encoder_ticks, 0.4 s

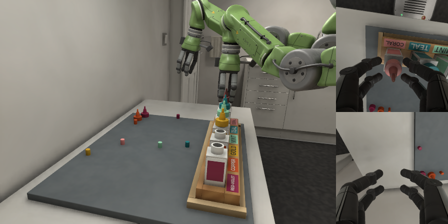R joints 21 8 79 31 134 129 31, 591 -397 205, 23 -8 -97, 17 99 -4, 33, tips 18 -24 146, 18 24 146, -18 24 147, -18 -25 147. L joints -51 19 45 55 104 165 71, 407 -201 149, 3 0 -100, -9 100 -1, 40, tips 18 28 147, 18 -28 146, -18 -27 146, -18 27 147. Torso joints 735. Base. Camera 403 652 355, 23 -92 -31, -97 -25 2
2292,2144,2942,2396,3571,3521,2404,33,18,-24,146,18,24,146,-18,24,147,-18,-25,147,1465,2270,2559,2677,3226,3926,2853,40,18,28,147,18,-28,146,-18,-27,146,-18,27,147,735,0,0,2048

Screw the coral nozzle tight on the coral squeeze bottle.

2292,2146,2941,2395,3572,3521,2404,33,18,-25,146,18,25,147,-18,25,147,-18,-25,147,1470,2275,2569,2650,3232,3933,3267,39,18,28,146,18,-27,146,-18,-28,146,-18,28,147,735,0,0,2048
